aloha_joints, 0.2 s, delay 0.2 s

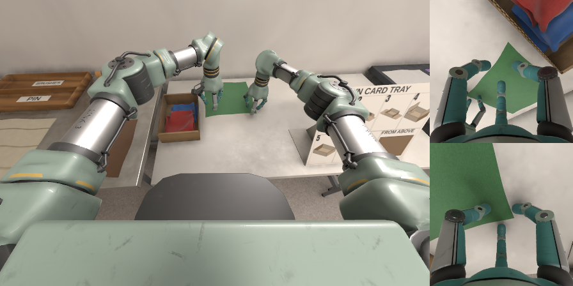R joints 79 19 -85 47 113 -100 -166, 656 -200 817, 1 2 -100, -72 -70 -2, 44, tips 0 -30 146, 26 15 147, -26 15 147. L joints 88 3 -92 53 -123 103 92, 621 9 883, 3 -1 -100, 28 96 -1, 44, tips 0 30 147, 26 -15 147, -26 -15 147. Torso joints 329. Base. Head 0 57. Camera 98 -1 1350, 54 0 -84, 0 -100 0
[1.533, 0.052, -1.608, 0.918, -2.149, 1.792, 1.601, 0.31, 0.000, 0.030, 0.147, 0.026, -0.015, 0.147, -0.026, -0.015, 0.147, 1.382, 0.326, -1.475, 0.813, 1.964, -1.750, -2.889, 0.31, 0.000, -0.030, 0.146, 0.026, 0.015, 0.147, -0.026, 0.015, 0.147, 0.329, 0.000, 0.000, 0.000, -0.002, 0.994]

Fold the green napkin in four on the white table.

[1.533, 0.051, -1.608, 0.914, -2.149, 1.792, 1.599, 0.31, 0.000, 0.030, 0.146, 0.026, -0.015, 0.147, -0.026, -0.015, 0.147, 1.372, 0.318, -1.473, 0.795, 1.953, -1.738, -2.904, 0.31, 0.000, -0.030, 0.146, 0.026, 0.015, 0.147, -0.026, 0.015, 0.147, 0.329, 0.000, 0.000, 0.000, -0.002, 0.994]
